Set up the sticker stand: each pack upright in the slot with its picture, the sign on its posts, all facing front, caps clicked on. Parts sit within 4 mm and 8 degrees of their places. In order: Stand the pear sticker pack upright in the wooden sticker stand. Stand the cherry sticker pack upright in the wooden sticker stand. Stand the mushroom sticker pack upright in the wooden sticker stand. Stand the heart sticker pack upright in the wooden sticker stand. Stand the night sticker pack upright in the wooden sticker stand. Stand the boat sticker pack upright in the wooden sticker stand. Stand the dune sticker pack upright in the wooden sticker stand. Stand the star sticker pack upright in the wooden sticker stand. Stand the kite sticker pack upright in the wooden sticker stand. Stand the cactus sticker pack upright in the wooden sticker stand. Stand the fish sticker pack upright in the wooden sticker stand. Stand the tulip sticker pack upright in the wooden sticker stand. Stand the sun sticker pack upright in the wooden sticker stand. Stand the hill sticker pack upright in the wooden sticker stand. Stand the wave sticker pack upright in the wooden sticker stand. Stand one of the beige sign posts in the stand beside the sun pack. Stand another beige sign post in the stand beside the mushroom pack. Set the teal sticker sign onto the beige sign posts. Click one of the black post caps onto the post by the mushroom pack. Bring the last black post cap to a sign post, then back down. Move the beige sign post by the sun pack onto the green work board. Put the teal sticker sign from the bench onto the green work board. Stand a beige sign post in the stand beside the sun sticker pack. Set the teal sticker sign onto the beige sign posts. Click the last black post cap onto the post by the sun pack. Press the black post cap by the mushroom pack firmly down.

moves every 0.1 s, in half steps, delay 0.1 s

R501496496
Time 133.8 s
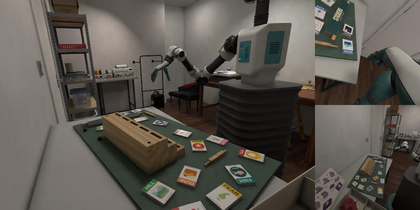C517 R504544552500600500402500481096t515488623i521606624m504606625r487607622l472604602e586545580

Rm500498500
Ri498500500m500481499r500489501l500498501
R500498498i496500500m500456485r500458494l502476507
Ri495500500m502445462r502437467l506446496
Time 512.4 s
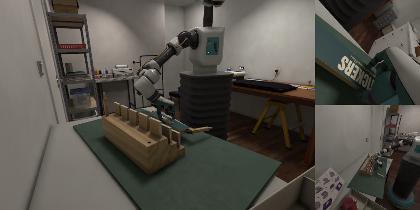C517 R509581448516598485585494552032t515515624i515579625m506545563r490543556l478541551e480528517

hold
Ri503479496
R502490500t501521496i503480497
R502482500
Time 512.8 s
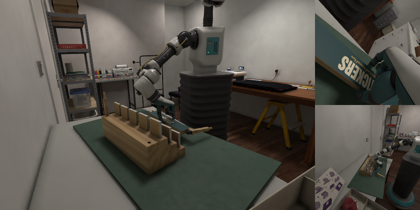C517 R509581448516598485585494552032t515515624i515579625m506545563r490543556l478541551e480527517

R500468498500500502500t501523496i502478496
R499452498499500504500t501525495i502475495
R494438490496498509500t501526494i502474494
R486432482492498514500
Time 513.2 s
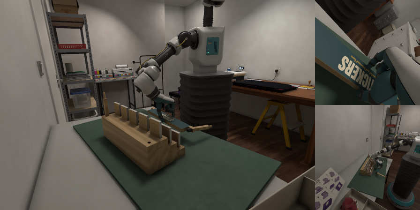C517 R508575447514598485585496552032t515515624i515579625m506545563r490543556l478541551e477523517

R480432472486496521500i502474495
R474434464482496528500
R471434460479494532500t502525495i503476495
R469434459477496533500t502523495
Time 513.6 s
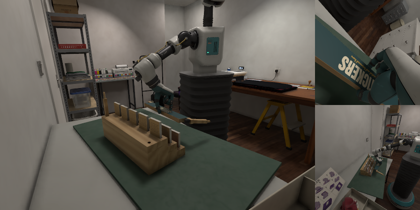C517 R503561440497596474582517554032t515516624i515580625m506545563r490543556l478541551e475518514

R469434459476496535500i502477496
R469436459475496535500
R471440461475496535500
R468442463475498535500t501522496
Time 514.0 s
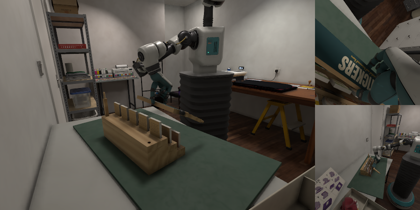C517 R496551432479589460575541552032t515516624i515580625m506545563r490543556l478541551e477517510

R466440462473498534500t501521496i503478496
R464440462473500532500
R464442464473500532500
R466442464473500532500t501522496i502476496
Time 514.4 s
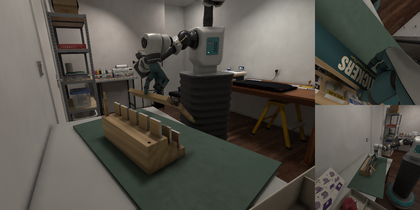C517 R488539424462574445563564543032t515516624i515580625m506545563r490543556l478541551e480519506

R468440465471500532500t501523495i502475495
R470438463472500530500t501524495i502474495
R472438464472500530500t502524495i502475495
R474438466472500530500
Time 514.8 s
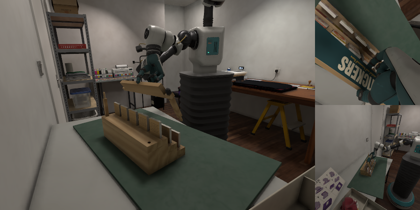C517 R481528416449554433549582529032t514516624i515580625m506545563r490543556l478541551e484522503

R473442468473500532500
R471446470475500533500
R469454469476500535500
R464460470480500536500
